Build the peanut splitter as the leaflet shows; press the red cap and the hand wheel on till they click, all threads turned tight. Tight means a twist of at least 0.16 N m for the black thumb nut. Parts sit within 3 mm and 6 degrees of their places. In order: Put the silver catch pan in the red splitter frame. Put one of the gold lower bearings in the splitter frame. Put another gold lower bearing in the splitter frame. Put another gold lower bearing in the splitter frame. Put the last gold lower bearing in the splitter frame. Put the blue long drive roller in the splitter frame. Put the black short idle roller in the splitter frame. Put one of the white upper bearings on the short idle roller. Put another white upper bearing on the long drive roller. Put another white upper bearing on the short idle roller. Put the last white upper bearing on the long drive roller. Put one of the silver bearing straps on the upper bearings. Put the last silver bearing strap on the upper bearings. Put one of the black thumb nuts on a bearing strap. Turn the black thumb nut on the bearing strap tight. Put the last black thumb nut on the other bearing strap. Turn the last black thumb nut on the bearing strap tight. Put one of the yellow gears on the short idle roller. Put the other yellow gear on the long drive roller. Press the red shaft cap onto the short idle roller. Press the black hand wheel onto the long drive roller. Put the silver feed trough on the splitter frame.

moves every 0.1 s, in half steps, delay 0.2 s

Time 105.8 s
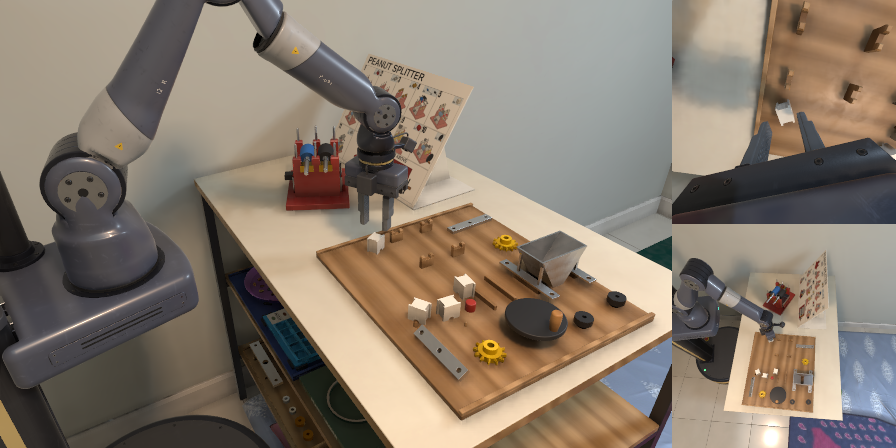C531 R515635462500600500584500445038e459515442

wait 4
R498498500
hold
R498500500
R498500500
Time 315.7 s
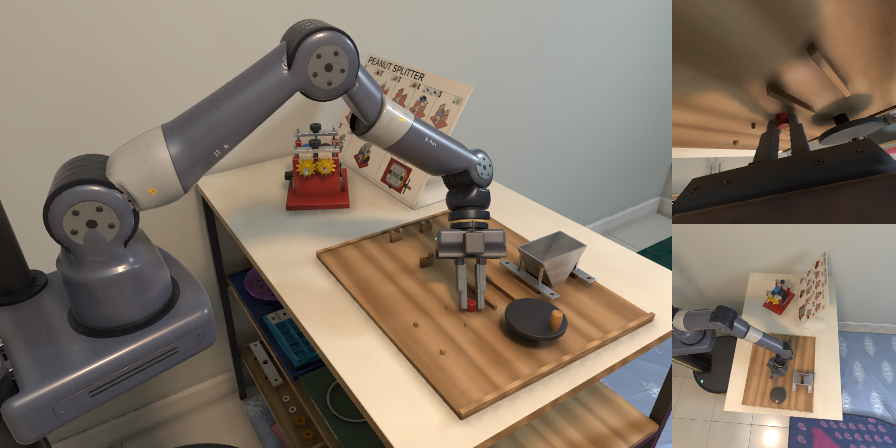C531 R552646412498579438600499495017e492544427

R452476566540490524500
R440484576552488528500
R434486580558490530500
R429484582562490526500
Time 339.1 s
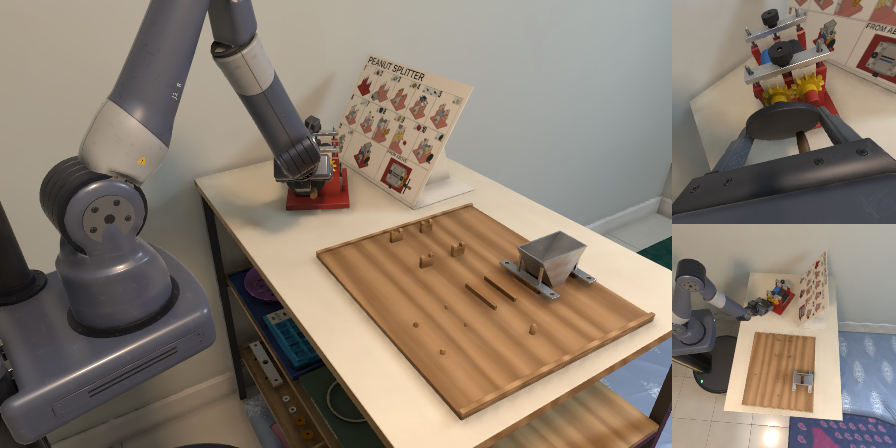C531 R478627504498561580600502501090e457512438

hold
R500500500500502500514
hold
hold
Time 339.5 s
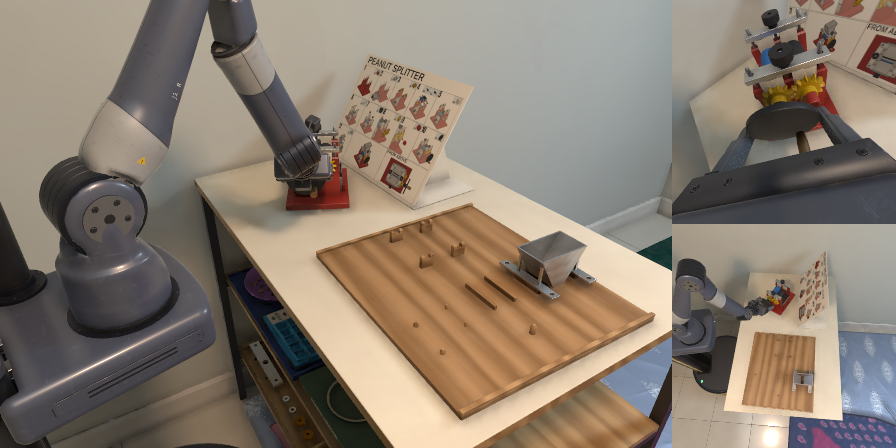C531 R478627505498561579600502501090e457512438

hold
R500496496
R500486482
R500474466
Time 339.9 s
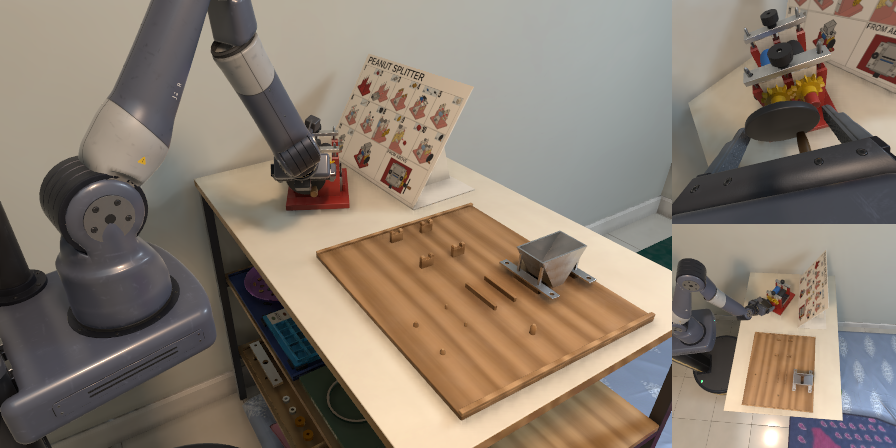C531 R478628505498561579600502501104e457512438

R500468458
R498470460
R498480474
hold
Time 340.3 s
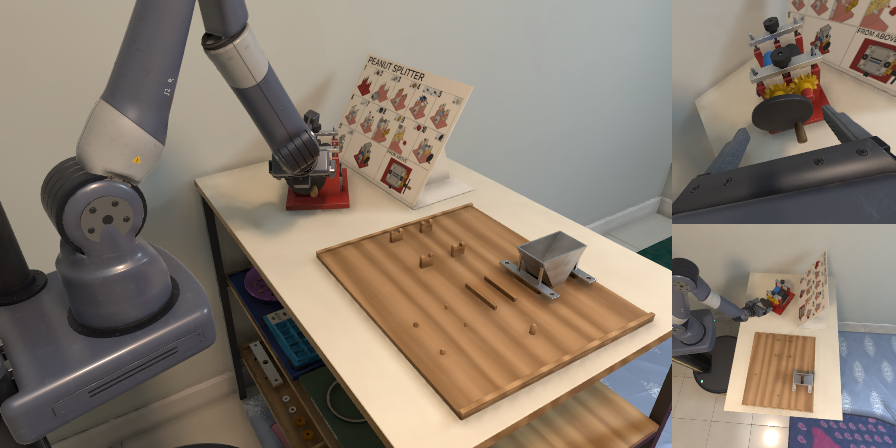C531 R478622498499561579600501500104e454508432

hold
hold
R526500484498500504472
R554500468498502510500
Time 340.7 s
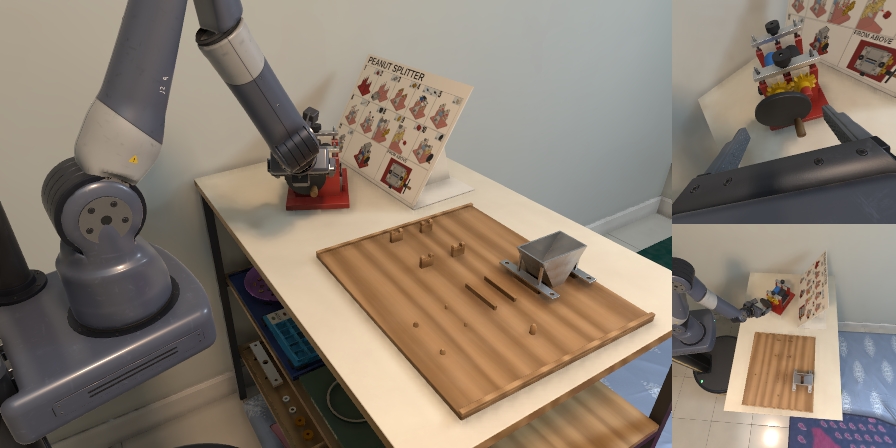C531 R478620496499561579600502501104e453506429

R580498456498506514500
R592498451496508514500
R600500447492510514500
R602500445490512514500
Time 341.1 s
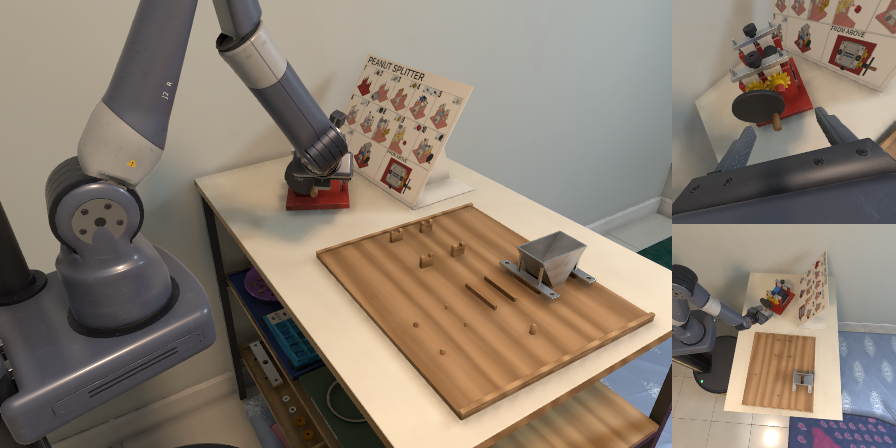C531 R492620489496562579600509498081e458508425

R600500445488514514500
R600500445486514512500
R602500445484516512500
R604500443482520510500
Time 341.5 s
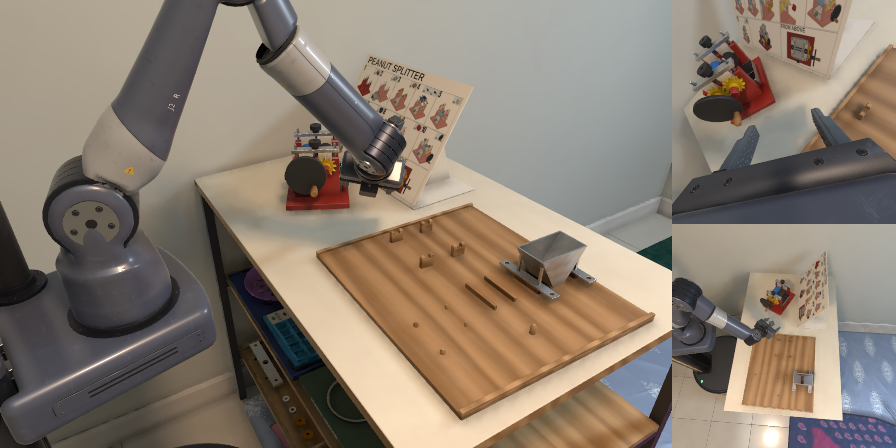C531 R514621477496567574597520487076e467512419

R604502443480524508500
R604502443480526508500
R602502443478530508500
R604500441476532506500
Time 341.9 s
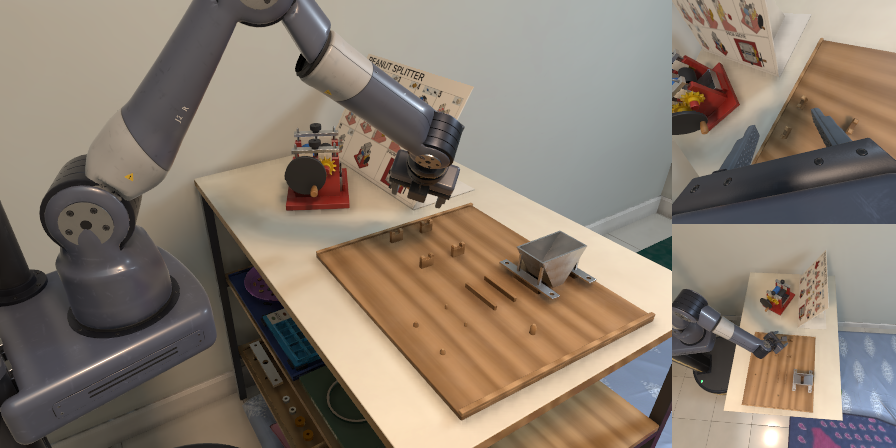C531 R538621465502577564592524469076e475517414

R604500443476534504500
R604500441476538502500
R604500441476540500500
R604500441476544498500
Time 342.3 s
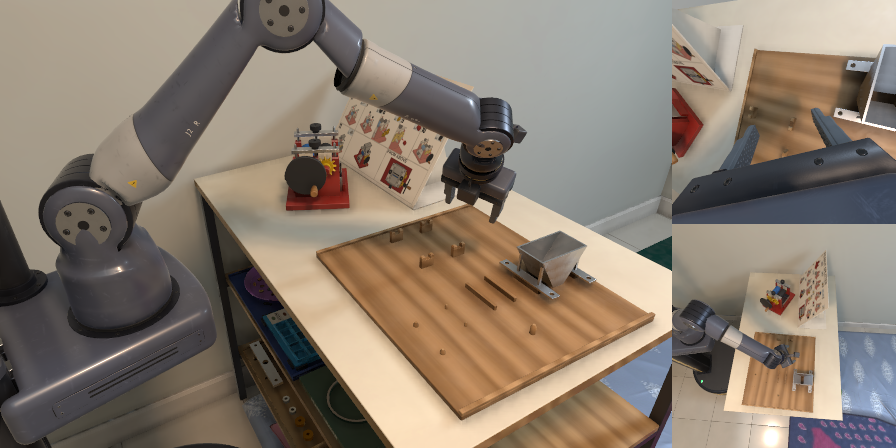C531 R561622452511587547580520444076e482524412

R602500443476546494500
R594502447478544492500
R566516462486532494500
R538528478492518496500
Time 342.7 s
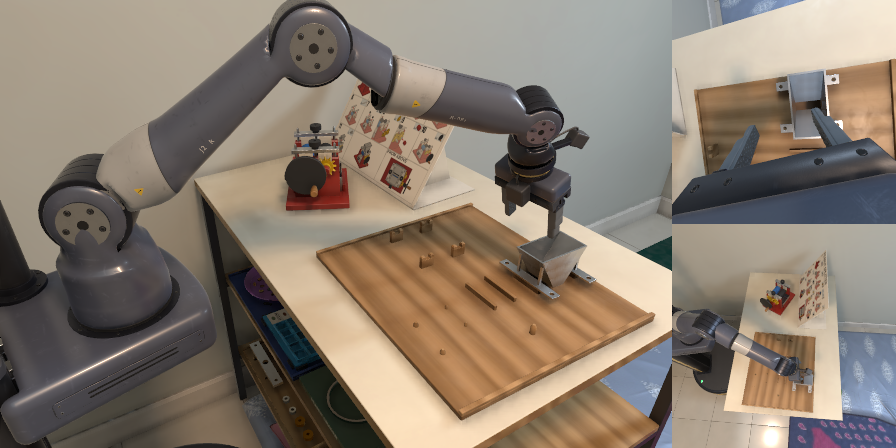C531 R587622437527594522554504416076e492538412

R514520492496508498500
R502506500
hold
hold
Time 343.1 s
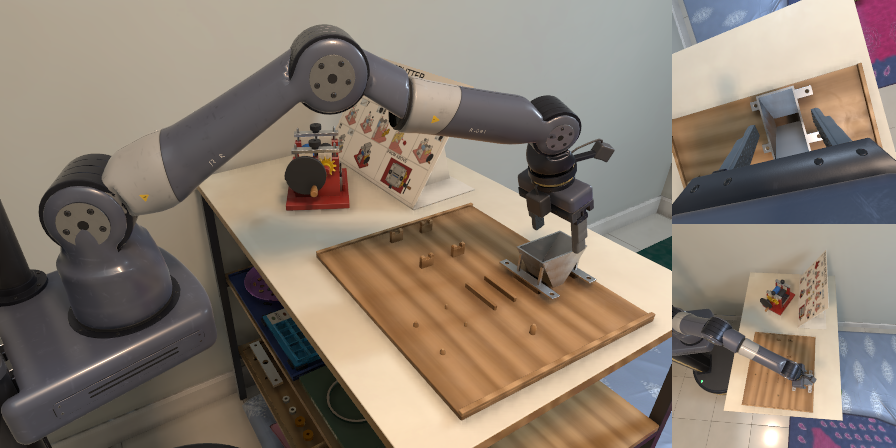C531 R592627435530594516547500412076e495544412

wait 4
R496496500
hold
hold
hold
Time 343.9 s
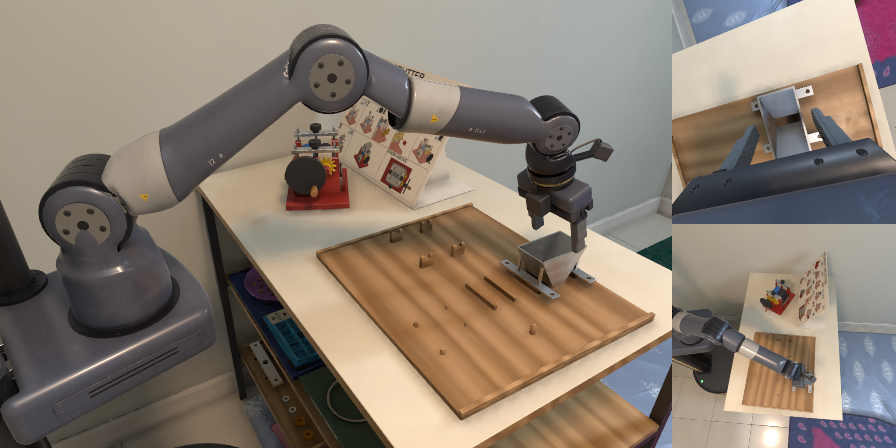C531 R592627435530594516547500412076e495543413

R496512500500502500500
R496526502
R496530504500502500500
R498526502
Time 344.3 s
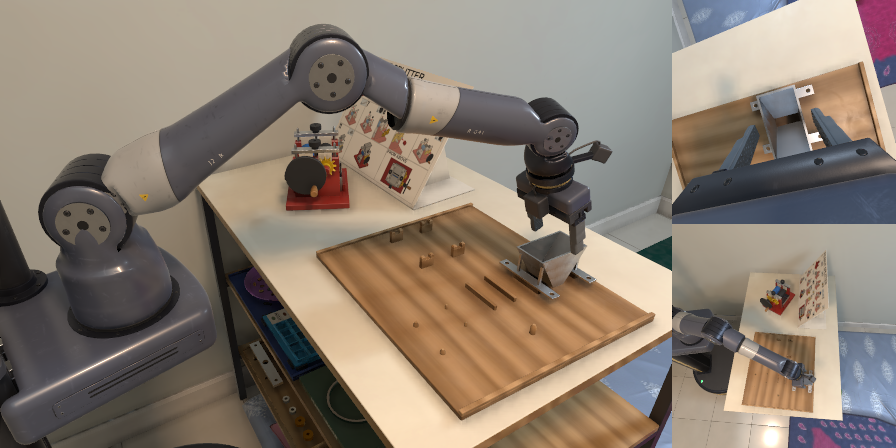C531 R592628435530594516546500411076e495543413

R498524500
R498520498
R498512498
hold
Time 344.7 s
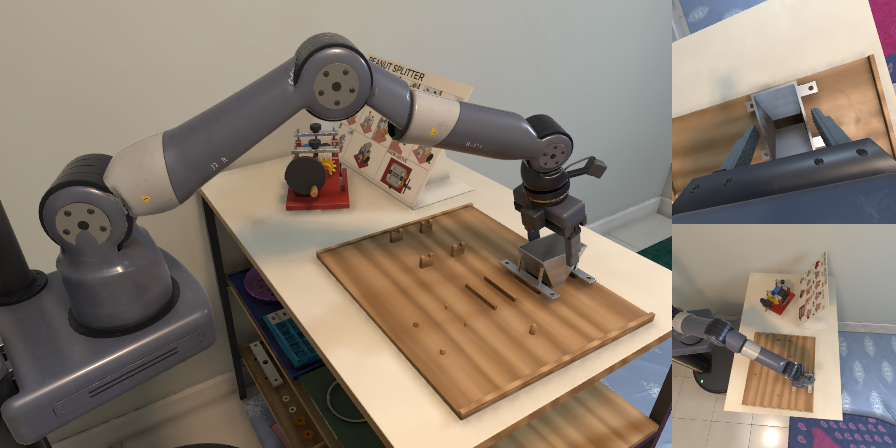C531 R592635435530594516546500411076e496546413

hold
R498498500500500498460
R498498500500500498460
R498498500500500500460
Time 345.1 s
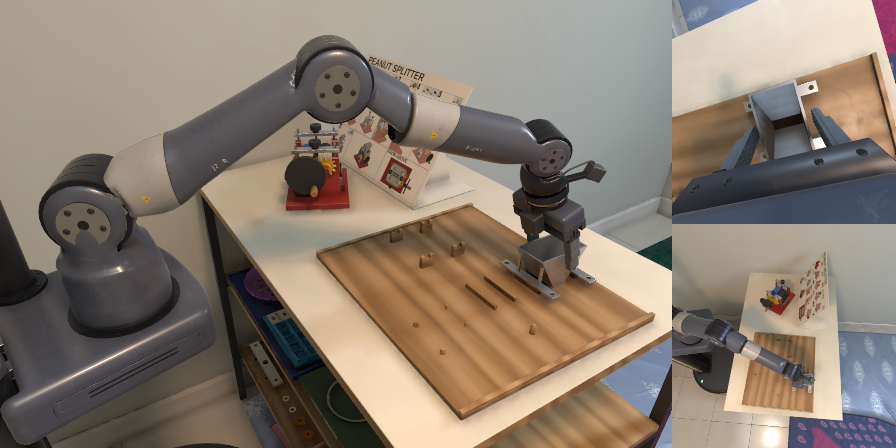C531 R592636435530594516546500411076e497547413

R498498500500500500460
R498498500500500500490
R496498498500500500490
R496498498500500500490
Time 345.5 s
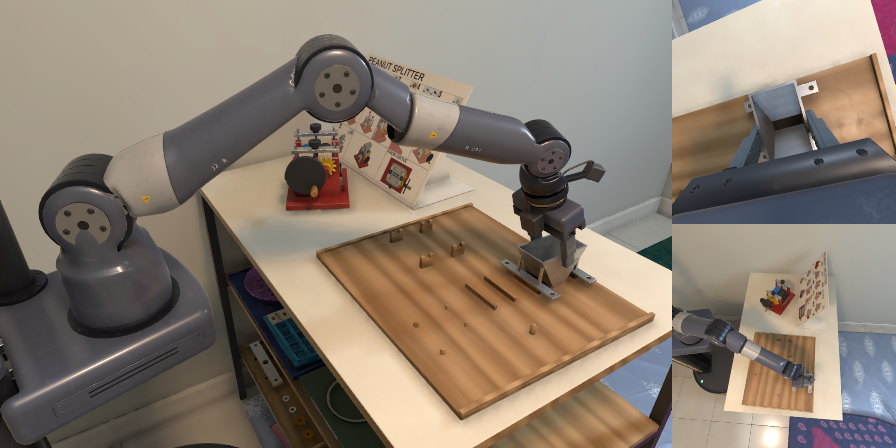C531 R592636435531594516546500411060e496547413

hold
R498498500
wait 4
R494466504
R484436512500502502500
R454432538500504504500
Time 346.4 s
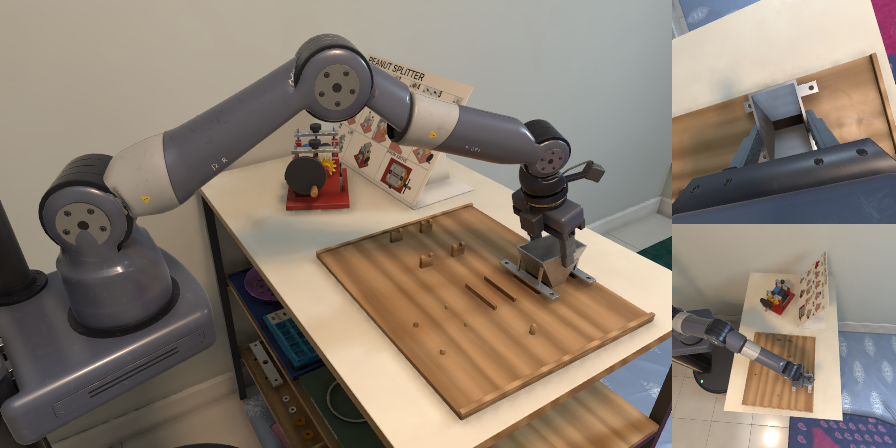C531 R592636435531594516546500411060e496547413

R426450564498508506500
R410458579498510508500
R405464581500510508500
R407466581500510506500
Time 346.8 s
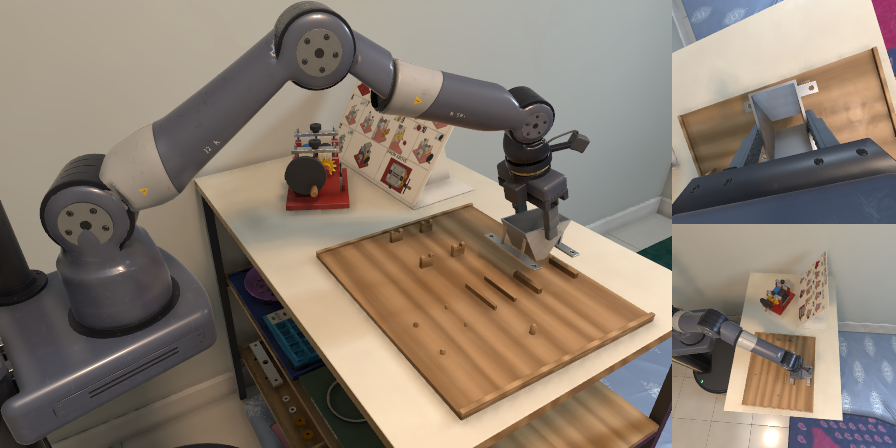C531 R583624443529595514543500409060e489535417

R407466581498510506500
R407468581498510506500
R408468579498510504500
R408466579498510502500
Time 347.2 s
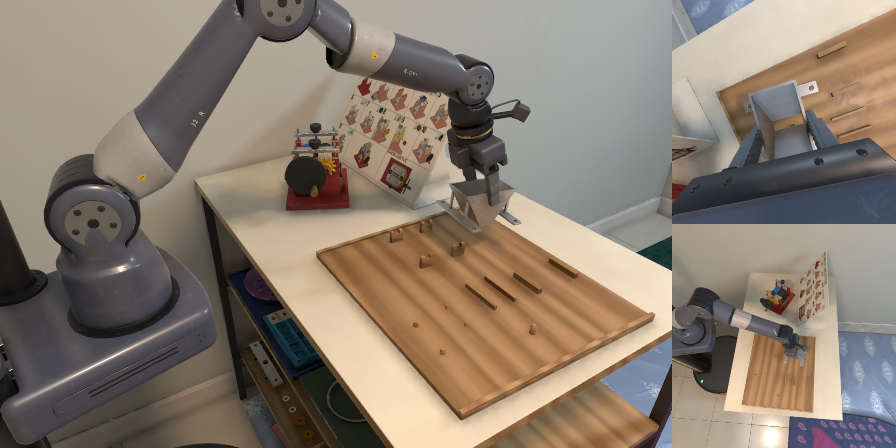C531 R563617462525596511535501406060e477522426

R408466579498510502500
R407468581498512502500
R410468579498512500500
R410466579500512500500
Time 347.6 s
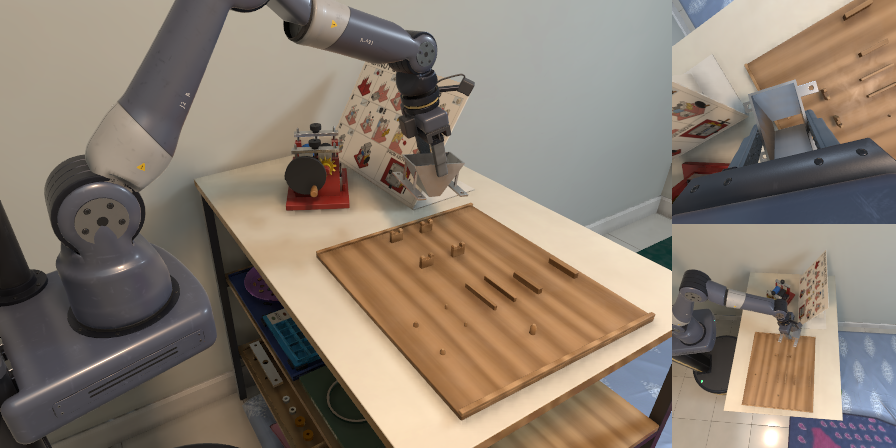C531 R542610480524597507528500404060e464515433

R410466579500512498500
R412466579500510498500
R410466579500510498500
R412466577500512496500
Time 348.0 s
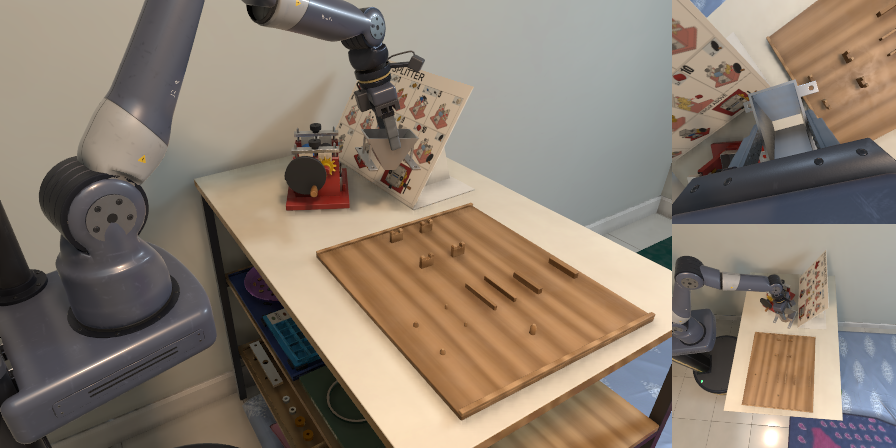C531 R523603498526597504518499402060e453511440

R412466579500512494500
R414466579502512494500
R416470577502512494500
R424490568502510494500
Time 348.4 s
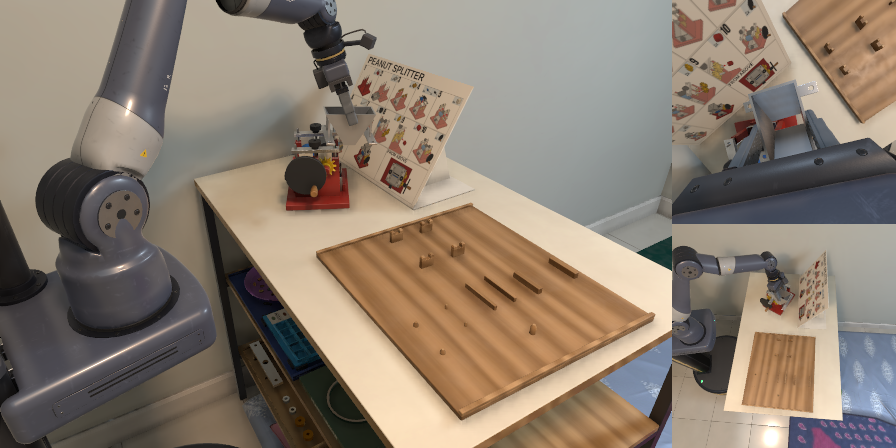C531 R503596516530596501509498400060e443510447

R438516554502508494500
R464534532
R488542510502502500500
R498528500
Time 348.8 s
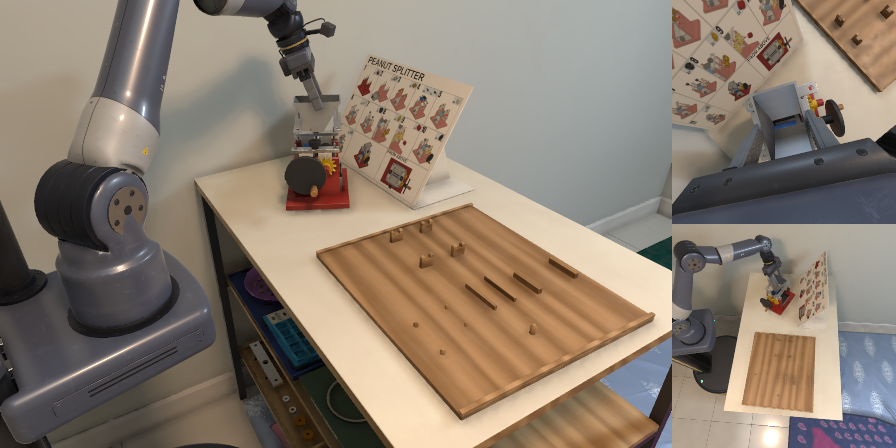C531 R486594531534594499501499400060e436514455

hold
hold
hold
hold
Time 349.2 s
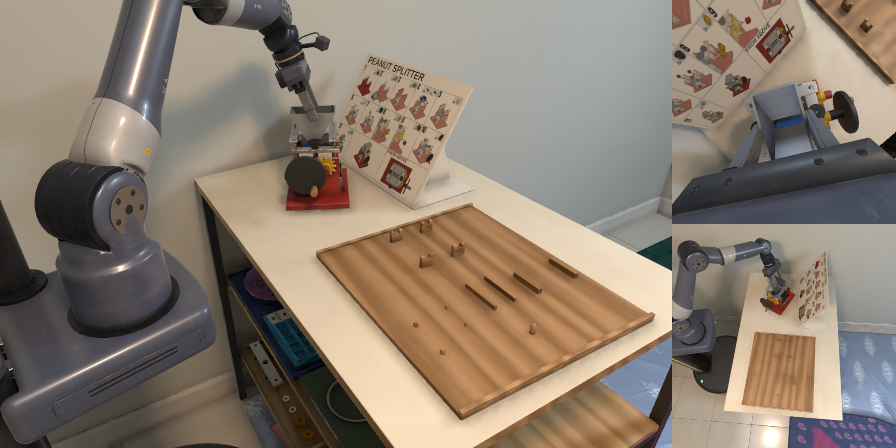C531 R484600533534594500500499400060e436516458

hold
hold
R502496494
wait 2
R500498496
hold
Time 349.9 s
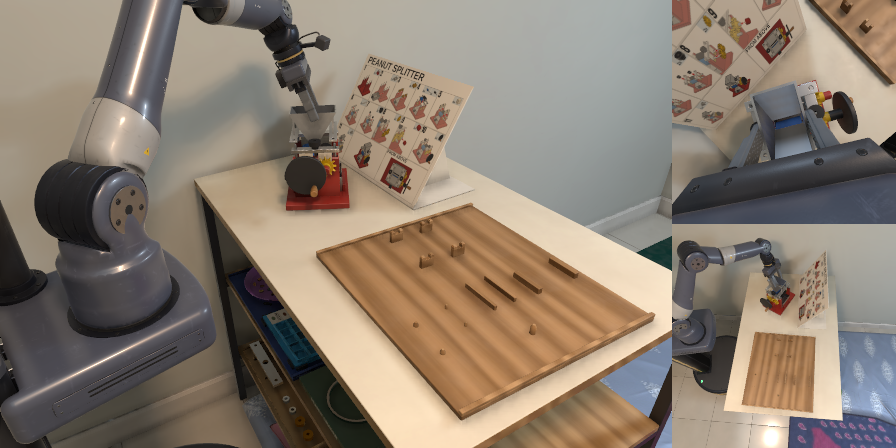C531 R485600533534594500500499400060e436516458

hold
R502498498500498500500
R504502500500496500500
hold
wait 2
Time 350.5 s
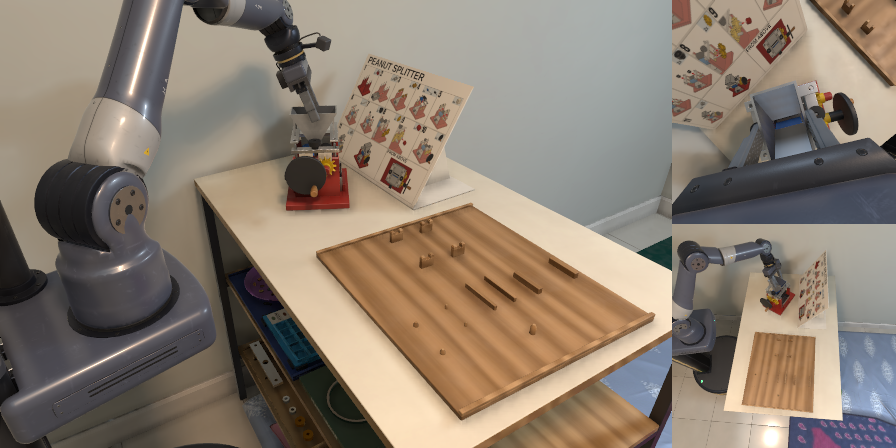C531 R485601533534594500502499400060e436516458

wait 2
R500504498
R498512500
R498516498
R500516496
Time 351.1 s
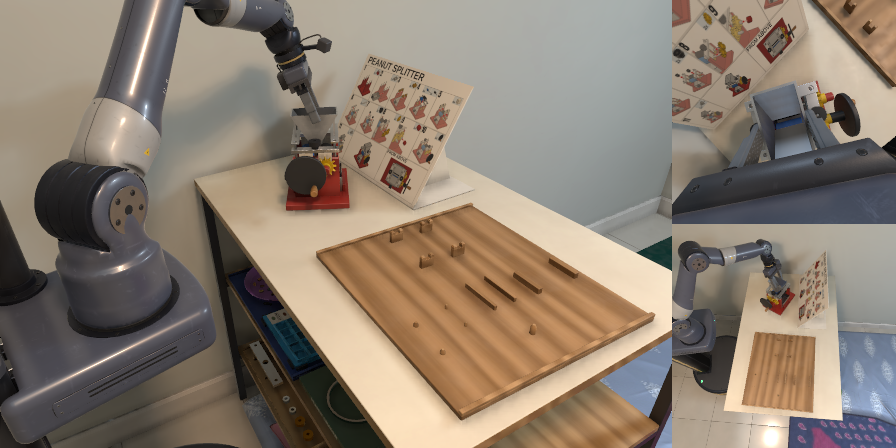C531 R485602533534594500502499400060e437516458

R500508496
hold
hold
hold
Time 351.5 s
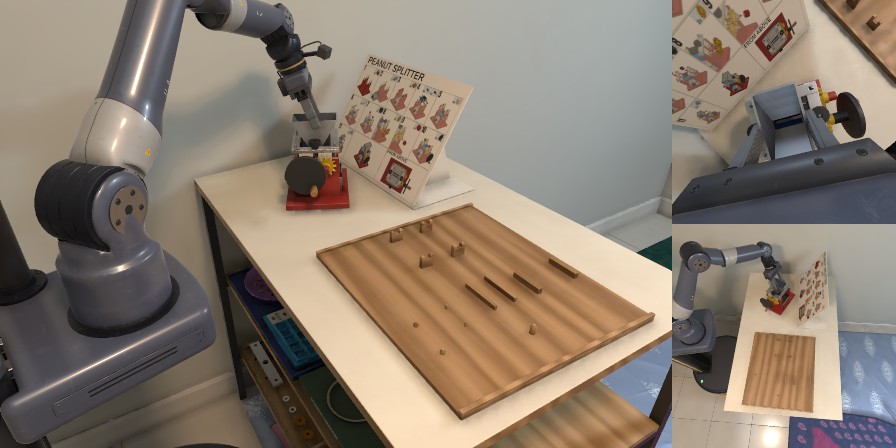C531 R485605533534594500502499400060e437517459

hold
R500500498500500500513
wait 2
R500498496
R500484496
R500460496
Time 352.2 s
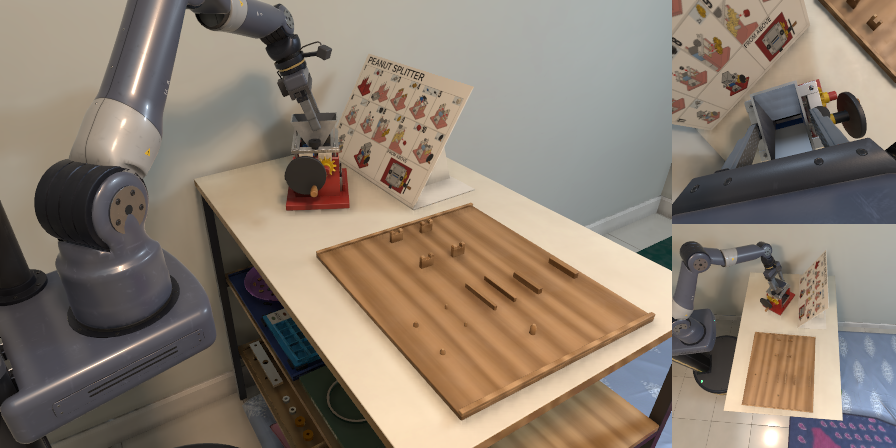C531 R485605533534594500502499400073e437517459

R498438494
R498426492
R490426478
R478438452
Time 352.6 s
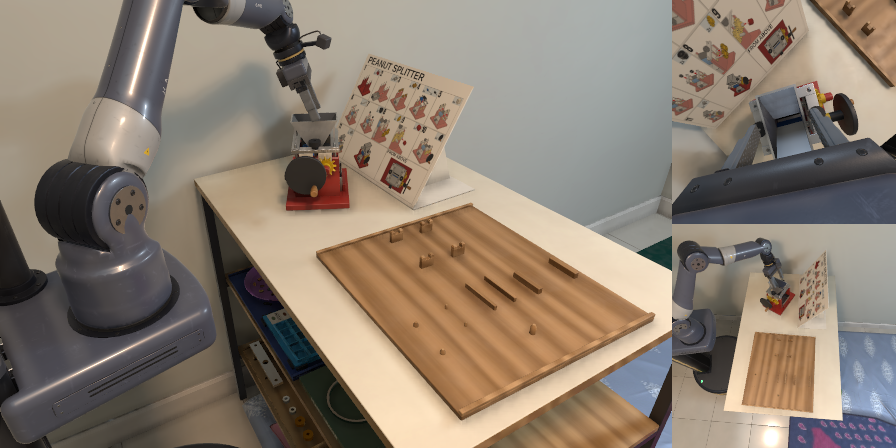C531 R485598533534594500502499400073e436515457

R468452430
R463466418
R461474414
R461478414
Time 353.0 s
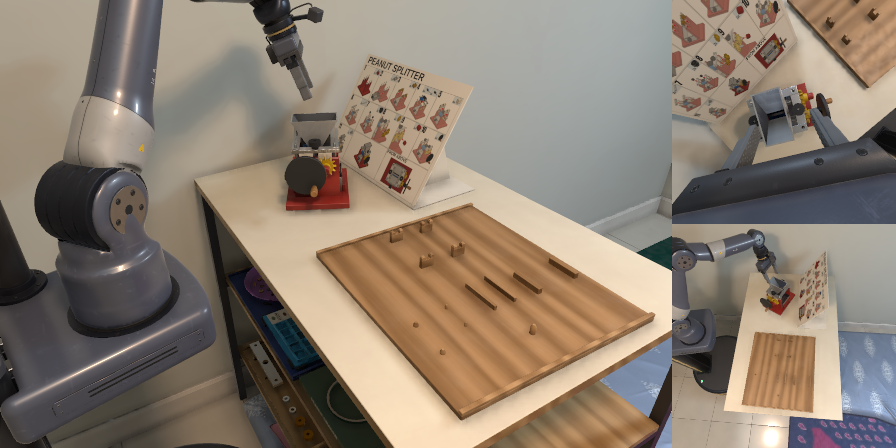C531 R481584524534594500502500400073e432507447

R464480420
R470482434
R480488456
R492496480
